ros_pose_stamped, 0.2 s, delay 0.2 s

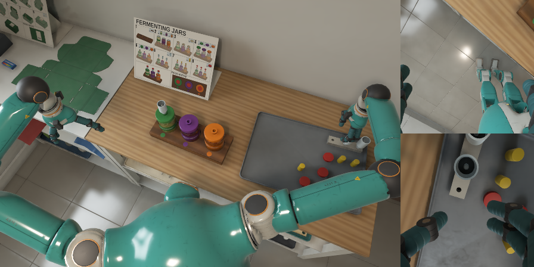R 295 -677 139, -1 1 -100, -99 17 1, 46, tips 0 -32 145, 12 31 146, -12 31 147. L 397 272 341, 0 0 -100, 0 -100 0, 126, tips 0 75 145, 12 -74 147, -12 -74 147. Base. Camera -80 -97 1088, 46 -3 -89, -19 -98 -7
right_pose: {position: {x: 0.2952, y: -0.6772, z: 0.1392}, orientation: {x: -0.643, y: 0.766, z: 0.007, w: 0.002}}
right_gripper: {position: 0.0456}
right_thumb: {thumb_x: 0.0000, thumb_y: -0.0319, thumb_z: 0.1452}
right_index: {index_x: 0.0115, index_y: 0.0308, index_z: 0.1462}
right_middle: {middle_x: -0.0115, middle_y: 0.0309, middle_z: 0.1466}
left_pose: {position: {x: 0.3969, y: 0.2723, z: 0.3405}, orientation: {x: -1.000, y: -0.001, z: 0.000, w: 0.000}}
left_gripper: {position: 0.1261}
left_thumb: {thumb_x: 0.0000, thumb_y: 0.0751, thumb_z: 0.1455}
left_index: {index_x: 0.0115, index_y: -0.0740, index_z: 0.1466}
left_middle: {middle_x: -0.0115, middle_y: -0.0740, middle_z: 0.1466}
base: {forward: 0.0000, left: 0.0000, turn_left: 0.000}

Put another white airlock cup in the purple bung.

right_pose: {position: {x: 0.2641, y: -0.7624, z: 0.1255}, orientation: {x: -0.618, y: 0.786, z: 0.003, w: 0.001}}
right_gripper: {position: 0.0460}
right_thumb: {thumb_x: 0.0000, thumb_y: -0.0321, thumb_z: 0.1452}
right_index: {index_x: 0.0115, index_y: 0.0310, index_z: 0.1462}
right_middle: {middle_x: -0.0115, middle_y: 0.0313, middle_z: 0.1466}
left_pose: {position: {x: 0.3970, y: 0.2723, z: 0.3405}, orientation: {x: -1.000, y: -0.001, z: 0.000, w: 0.001}}
base: {forward: 0.0001, left: 0.0001, turn_left: 0.000}
